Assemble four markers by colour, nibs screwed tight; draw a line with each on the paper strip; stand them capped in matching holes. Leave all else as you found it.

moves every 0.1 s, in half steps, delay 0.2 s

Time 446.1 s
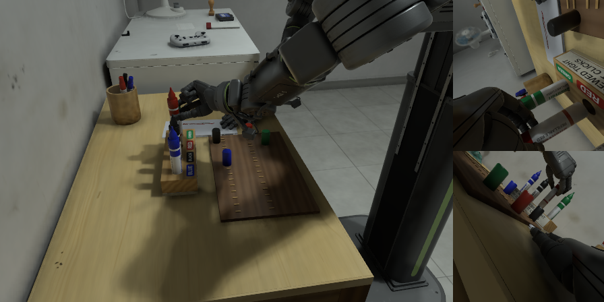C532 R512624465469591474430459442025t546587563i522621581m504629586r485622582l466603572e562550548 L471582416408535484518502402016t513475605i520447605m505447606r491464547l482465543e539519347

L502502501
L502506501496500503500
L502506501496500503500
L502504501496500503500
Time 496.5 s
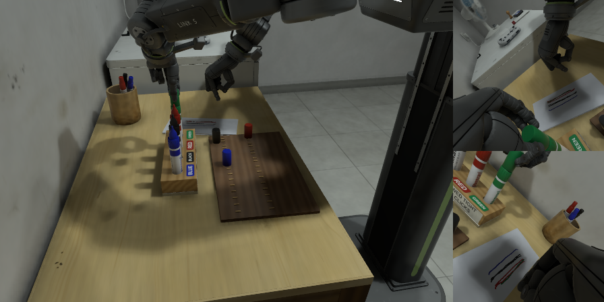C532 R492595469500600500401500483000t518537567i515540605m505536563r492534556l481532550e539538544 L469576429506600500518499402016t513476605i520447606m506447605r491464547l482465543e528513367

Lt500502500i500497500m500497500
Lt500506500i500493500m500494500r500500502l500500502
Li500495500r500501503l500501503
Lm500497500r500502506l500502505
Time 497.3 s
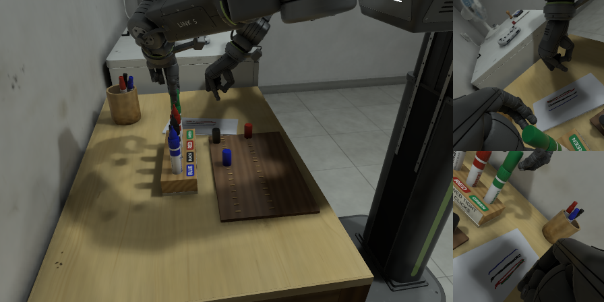C532 R492595469500600500401500483000t518537567i515540605m505536563r492534556l481532550e539538544 L469576429506600500518499402030t512482605i520439606m506439605r491466553l481467548e528513367

Lr500500502
L503492499l500500501
L503482499l500500501
R499494493500498504500 L509470500500504500500
R495486484498494513500 L523460503499512502500
R487474469491482527500 L548468511501530503500e504478484
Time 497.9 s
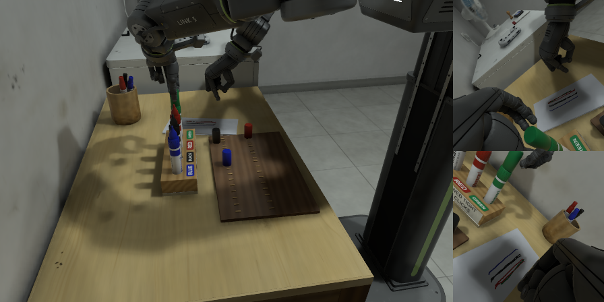C532 R492595469500600500401500483000t518537567i515540605m505536563r492534556l481532550e539538544 L469574429506600500518499402030t512482605i520439606m506439605r491466555l482467550e528512367

R477460452483468547500 L578488520501548503500
R468446434473452558500 L605518527501566503500
R456432419465438563500 L623542532501576503500
R445424405466426550500 L630560531503582504500e506538501
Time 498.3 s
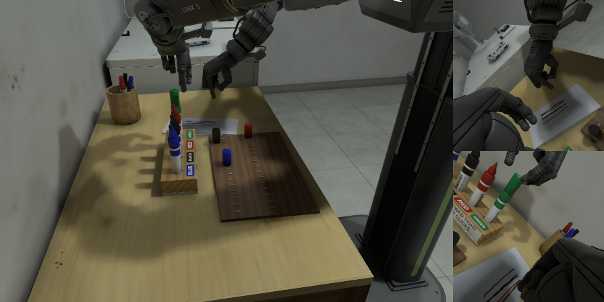C532 R488590463483598493406481472000t518537567i515540605m505536563r492534556l481532550e540538544 L477570431504600499499499400030t512482605i520439606m506439605r491466555l482467550e529509364

R436418393473418531500 L630572531503582504500e503540513
R436422393484420510500 L617572526504574502500e501540521
R440432402498428495500 L596566522504560502500
R449444415507440486500e372334412 L577556517502548501500
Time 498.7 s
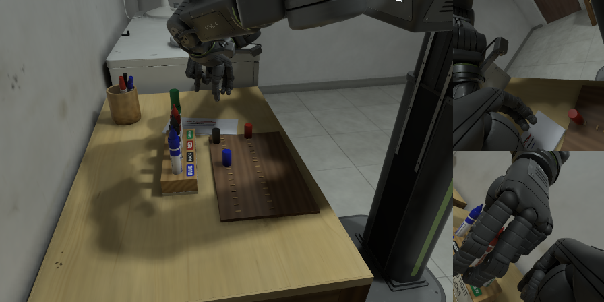C532 R479578446468588465433453443000t518537567i515540605m505536563r492534556l481532550e538536544 L498580437501600499455499411030t512482605i520439606m506439605r491466555l482467550e529514363

R459458436512456486500e393332402 L557546511502532501500
R465470459514472491500 L539534507502520501500
R475480483 L522520505
hold
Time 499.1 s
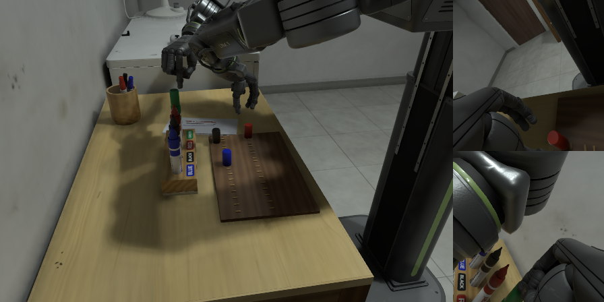C532 R471571431488591459453459422000t518537567i515540605m505536563r492534556l481532550e518514531 L510590440500600500433500426030t512482605i520439606m506439605r491466555l482467550e530520366

hold
hold
hold
hold
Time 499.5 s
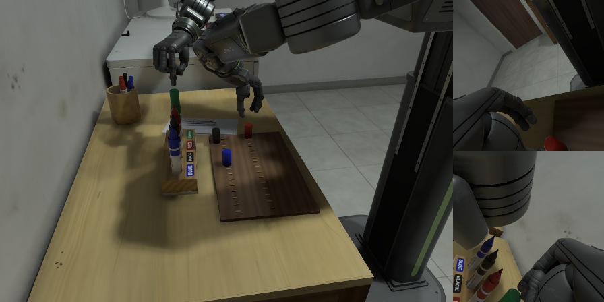C532 R469569430490592462456462419000t518537567i515540605m505536563r492534556l481532550e513502524 L512592440500600501431500428030t512482605i520439606m506439605r491466555l482467550e530521367

hold
hold
R504500497
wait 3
R503502499 L504514497
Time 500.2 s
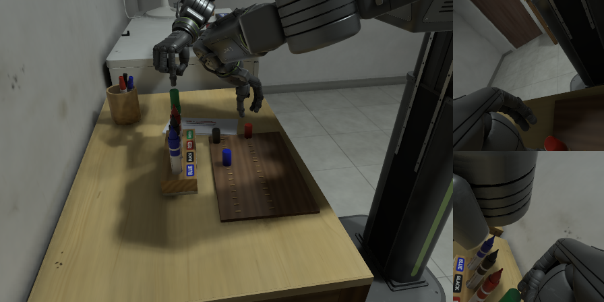C532 R469569430490592462455462419000t518537567i515540605m505536563r492534556l481532550e513502523 L512592440500600501431500428030t512482605i520439606m506439605r491466555l482467550e530521367

R503506499 L504528497498500499500
R503512499 L504548497
R503516499 L503558499
R503520499 L503554499
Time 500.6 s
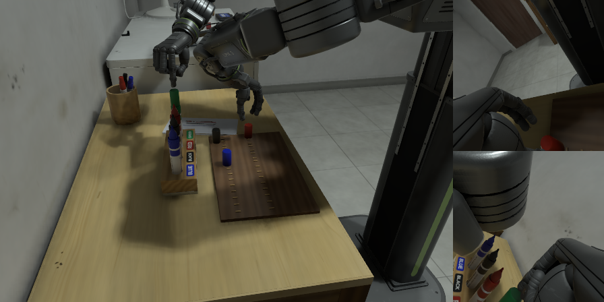C532 R469570430490592462455462419000t518537567i515540605m505536563r492534556l481532550e513502523 L512595440500600500431500428030t512482605i520439606m506439605r491466555l482467550e530523367

R503522499 L503538499
R504524502i500499500 L503520499
R504528502503500499500i500498499 L501510498e499502506
R502530501
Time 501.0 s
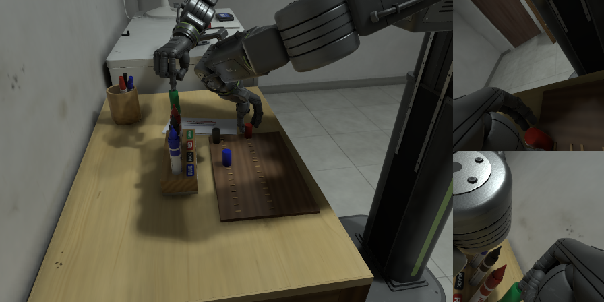C532 R469572430490592461456461419000t518537567i514543606m505536563r492534556l481532550e513505523 L512603440500600500431500428030t512482605i520439606m506439605r491466555l482467550e531528370

R500530500i501494498
hold
Ri501494498
hold
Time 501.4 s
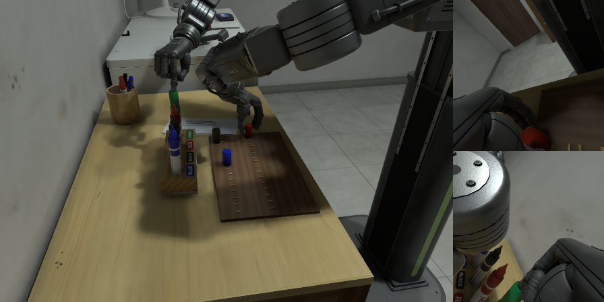C532 R469572430489592461456461419000t518537567i514543605m505536563r492534556l481532550e513506523 L512604440500600500431500428030t512482605i520439606m506439605r491466555l482467550e531529371

hold
hold
Ri501494498
L496500498
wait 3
Ri501493498 Lt500495500i500505500m500503500
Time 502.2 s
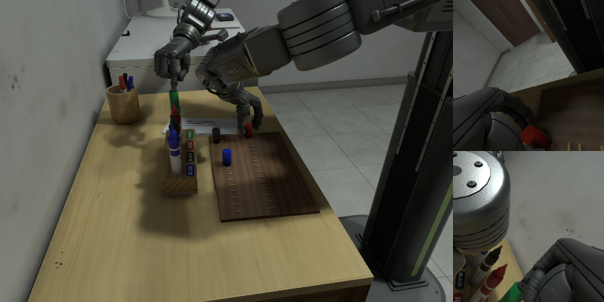C532 R469572430489591461456460419000t518537567i514542605m505536563r492534556l481532550e513506523 L512604440500600500431500428030t512482605i520439606m506439605r491466555l482467550e531529371

Lt500493500i500507500m500505500
Lt500493500i499507500m500505500
Lt500493500i499507500m500506500
Ri502489496 L498500499t500493500i500507500m500506500
Lt500498499i500502499m500506500
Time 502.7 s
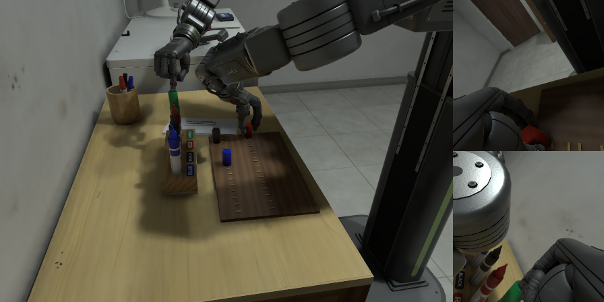C532 R469572430489591461456460419000t518537567i514545606m505536563r492534556l481532550e513506523 L512604440500600500431500428019t512477605i520446606m506444605r491466555l482467550e531529371

Lt501493498i500504499m499502499
Lt502487496i499505498m499503498r500500498l501500498
Ri502486494 L498498499
R502524501i502485494 L498490499t501489497r500500497
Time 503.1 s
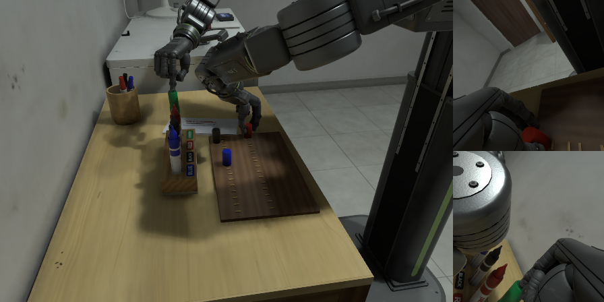C532 R469572430489591461456460419000t518537567i514545606m505536563r492534556l481532550e513506523 L512604440500600500431500428015t512476605i520448606m506447606r491466555l482467550e531529371

R502514501i503485494 L495476497i499506498m500504498l500500498
R501500507i503485493 L483454489500492500500r500500498
R500486513i502488494 L467432481500482500500
R499476524i502489495 L443414466500464500500i498506498r500500498l501499498e496444455
